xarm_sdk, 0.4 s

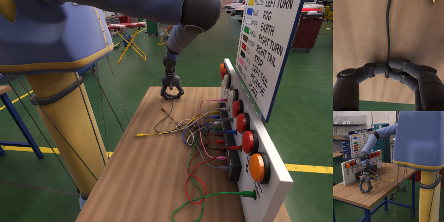R 471 206 5, -1 22 -98, -100 -6 0, 5, tips 0 -17 159, 15 10 159, -15 13 160. Base. Camera 624 -799 538, -16 83 -53, 99 16 -6
arm.set_servo_cartesian([471.1, 205.7, 5.2, -180.0, 12.7, -86.3])
arm.set_gripper_position(30)
arm.move_thumb(0.0, -16.6, 159.0)
arm.move_index(15.2, 10.0, 159.0)
arm.move_middle(-15.2, 12.6, 160.0)
base.move(0.0, 0.0, 0.0)

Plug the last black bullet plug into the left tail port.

arm.set_servo_cartesian([471.8, 205.6, 3.6, -179.9, 12.8, -86.2])
arm.set_gripper_position(0)
arm.move_thumb(0.0, -11.2, 156.3)
arm.move_index(15.2, 8.2, 158.0)
arm.move_middle(-15.2, 8.7, 158.5)
